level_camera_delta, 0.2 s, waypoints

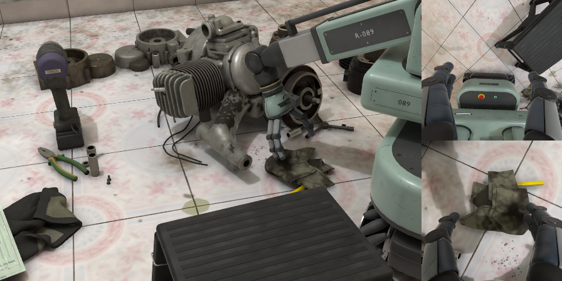R 205 814 1234, 38 87 -31, -73 8 -68, 117, tips 0 -67 146, 12 67 147, -12 66 147. L 338 369 526, 0 100 0, -85 0 53, 126, tips 0 75 145, 12 -74 147, -12 -74 147. Camera 895, -2 54 84, 100 3 0

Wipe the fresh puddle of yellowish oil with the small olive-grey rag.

R490504495500484507498t500501499i500497499m500497499 L500500500
